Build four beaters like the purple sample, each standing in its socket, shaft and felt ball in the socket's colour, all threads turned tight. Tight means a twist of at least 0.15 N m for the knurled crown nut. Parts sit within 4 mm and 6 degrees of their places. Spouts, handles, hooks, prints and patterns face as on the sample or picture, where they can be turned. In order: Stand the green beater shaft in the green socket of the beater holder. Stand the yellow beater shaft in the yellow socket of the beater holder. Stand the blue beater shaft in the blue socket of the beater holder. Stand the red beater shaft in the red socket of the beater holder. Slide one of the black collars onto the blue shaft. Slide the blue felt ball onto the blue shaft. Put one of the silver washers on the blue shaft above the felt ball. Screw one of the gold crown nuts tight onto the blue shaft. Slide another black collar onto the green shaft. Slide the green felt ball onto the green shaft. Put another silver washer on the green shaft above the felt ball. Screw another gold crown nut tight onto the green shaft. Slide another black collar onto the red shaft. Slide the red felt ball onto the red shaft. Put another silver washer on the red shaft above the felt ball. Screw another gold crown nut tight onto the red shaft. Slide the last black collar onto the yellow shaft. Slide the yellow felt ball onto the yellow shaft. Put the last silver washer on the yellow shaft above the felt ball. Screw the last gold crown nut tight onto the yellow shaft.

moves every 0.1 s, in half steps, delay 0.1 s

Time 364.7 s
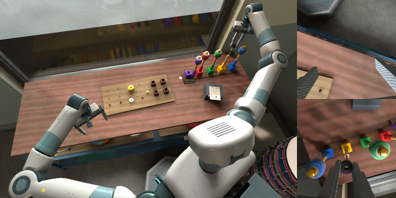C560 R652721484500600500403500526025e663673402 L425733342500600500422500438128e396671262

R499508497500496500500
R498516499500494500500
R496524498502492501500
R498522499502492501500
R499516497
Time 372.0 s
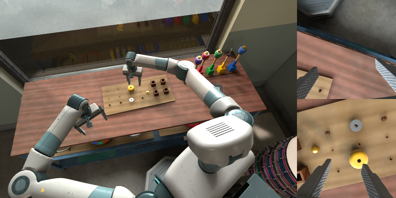C560 R471772438501600499401501515068e552701411 L425733342500600500422500438128e396671262

R465536496
hold
hold
R502500501
hold
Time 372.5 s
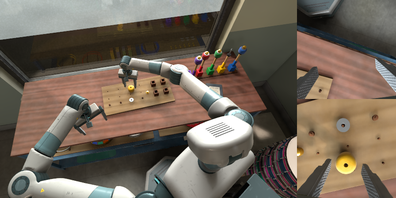C560 R466777438500600500401500515068e547703408 L425733342500600500422500438128e396671262

hold
R504520502
R505540504
R505554504
R503554503
R503542499
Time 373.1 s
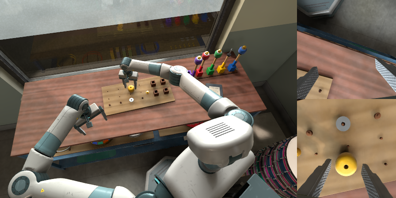C560 R466784438500600500401500515068e545705406 L425733342500600500422500438128e396671262

R503532497
R503518497
R503510499
hold
hold
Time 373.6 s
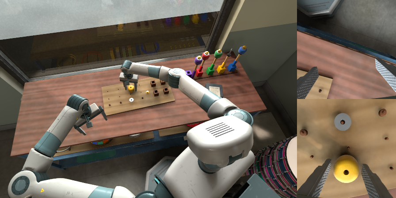C560 R466788438500600500401500515068e544708405 L425733342500600500422500438128e396671262

hold
R503498499502500501478
hold
hold
R504498500500500500500
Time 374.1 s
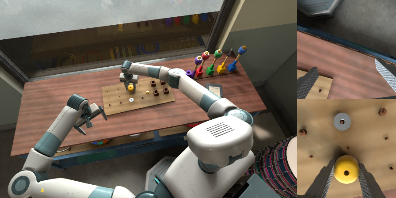C560 R466789438500600500401500515051e545708405 L425733342500600500422500438128e396671262

hold
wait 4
R504498500
R506498500
hold
hold
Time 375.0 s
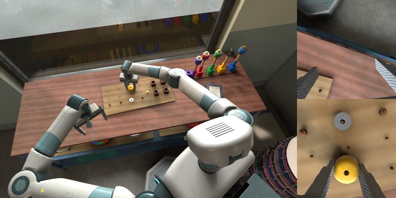C560 R467789439500600500401500515051e545708405 L425733342500600500422500438128e396671262

hold
R507476499
R513450501
R533418509
R560398516
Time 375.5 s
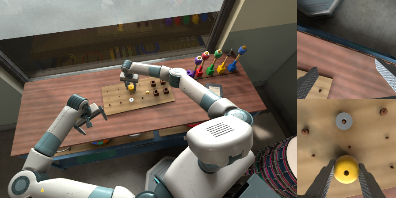C560 R468785439500600501401500515051e548705408 L425733342500600500422500438128e396671262

R587392525e589466553
R605392529498498499500
R615398531
R621404532
R625410531
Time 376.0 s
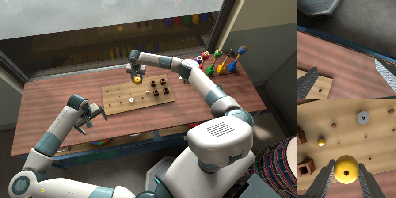C560 R485765444500600501401499515051e569698418 L425733342500600500422500438128e396671262

R628414530
R631418529
R632422530
R635424529
R635428529
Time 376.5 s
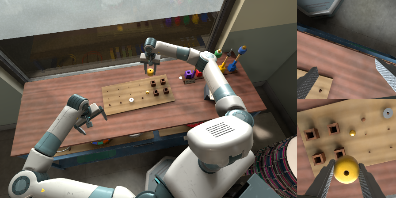C560 R510748450500600501401500514051e593691423 L425733342500600500422500438128e396671262

R638430528
R638434528500498500500
R638436526
R640440527
R640442527
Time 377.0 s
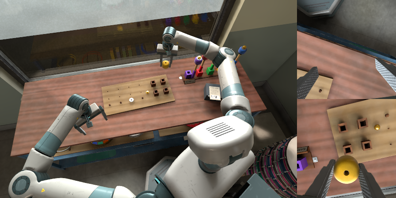C560 R537735456499600501401499514051e617684422 L425733342500600500422500438128e396671262

R643446526
R643448526
R644450524
R645454524
R645456524
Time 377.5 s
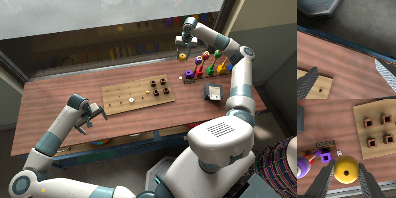C560 R565725462499600500401499513051e637679416 L425733342500600500422500438128e396671262

R647460525501498498500
R647464525
R647468525
R647472525
R647476525
